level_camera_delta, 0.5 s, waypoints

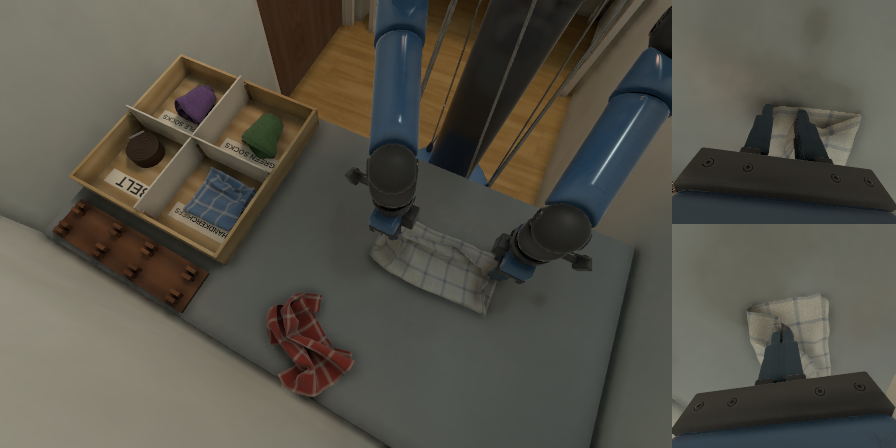R 90 656 247, 11 99 -7, 50 0 87, 2. L 316 707 181, 0 100 -1, -50 0 -86, 30. Base. Camera 731, -4 93 37, 100 4 0

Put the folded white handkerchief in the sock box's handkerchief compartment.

R500500500500500500498 L518482536500482500503 B500500500
